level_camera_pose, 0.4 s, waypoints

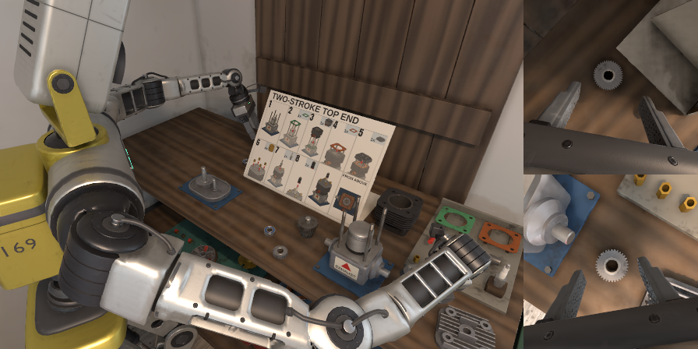R 324 638 472, -3 93 36, 100 0 8, 67. L -32 587 1135, 37 93 -7, -17 -1 -99, 74. Base. Camera 679, -1 57 82, 100 1 0
R581660368497593536600500508067 L492647534537593493483499401074 B500500500

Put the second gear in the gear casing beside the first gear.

R581659368 L500665533537593494482500402074
